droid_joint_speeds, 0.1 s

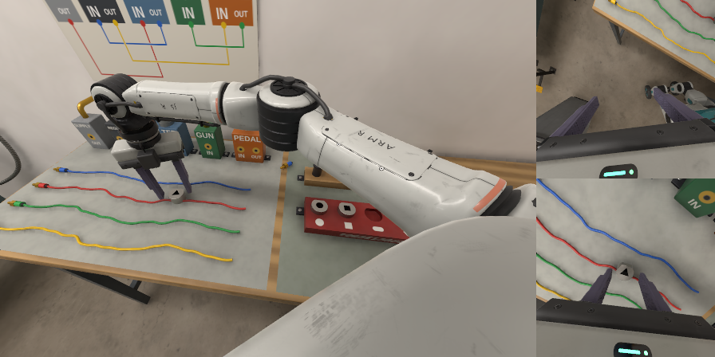R joints 92 -7 -93 44 -85 90 62, 556 37 41, -1 -1 -100, -19 -98 1, 62. L joints -1 124 15 89 124 -102 8, 365 475 281, 0 0 -100, 0 -100 0, 128. Torso joints 368. Base. Head -28 46. Camera 141 -37 437, 61 -32 -72, -47 -88 0

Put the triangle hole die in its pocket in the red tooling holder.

[-0.02, 0.00, -0.01, 0.01, -0.01, -0.02, 0.01, 0.51, 0.01, -0.02, -0.01, -0.01, -0.01, 0.00, -0.01, 0.00, 0.000, 0.000, 0.000, 0.00, 0.00, 0.00]
